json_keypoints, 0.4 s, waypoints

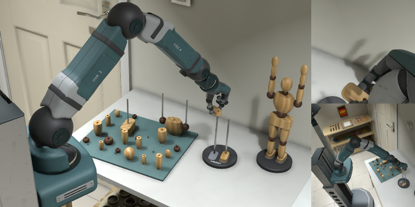R 692 29 204, 1 8 -100, 100 -9 0, 12, tips 15 26 124, 15 62 125, 7 44 65. Camera -395 -1052 1194, 51 67 -54, 80 -60 0
{"arm": {"points": [691.4, 19.4, 323.9, 676.7, 30.0, 204.2, 708.3, 27.2, 204.3], "thumb": [15.1, 26.4, 124.4], "index": [15.3, 62.0, 125.4], "middle": [6.5, 44.1, 64.6]}}

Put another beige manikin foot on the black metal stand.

{"arm": {"points": [691.5, 21.2, 314.8, 682.6, 31.2, 195.1, 702.5, 29.4, 195.2], "thumb": [16.3, 33.1, 122.7], "index": [16.3, 54.7, 123.4], "middle": [6.5, 44.9, 64.7]}}
